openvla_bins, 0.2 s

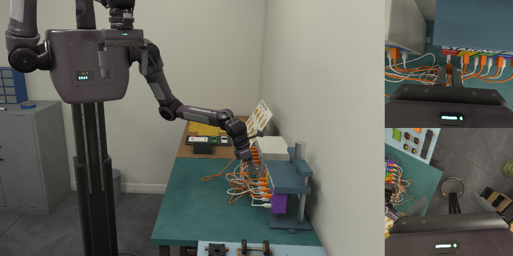R -199 -165 927, -1 96 29, -89 13 -44, 110. L 263 184 1355, 41 88 24, -7 30 -95, 13. Base. Camera 706, 0 -96 -29

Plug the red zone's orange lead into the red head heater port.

128 128 128 128 128 128 255 129 133 128 128 128 128 0 128 128 128
